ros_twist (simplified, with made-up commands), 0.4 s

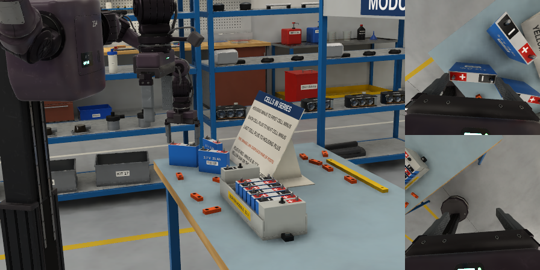R 454 -378 417, 0 0 -100, 0 -100 0, 110. L 236 555 101, 0 -1 -100, 99 -16 0, 110. Base. Camera 808 -1437 638, -23 94 -24, 97 23 -3

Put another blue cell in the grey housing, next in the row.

right_twist: {linear: {x: 0.000, y: 0.000, z: 0.000}, angular: {x: -0.01, y: 0.00, z: 0.00}}
right_gripper: {position: 0.110}
left_twist: {linear: {x: 0.001, y: -0.001, z: -0.007}, angular: {x: 0.00, y: 0.01, z: 0.00}}
left_gripper: {position: 0.110}
cmd_vel: {linear: {x: 0.000, y: 0.000}, angular: {z: 0.000}}
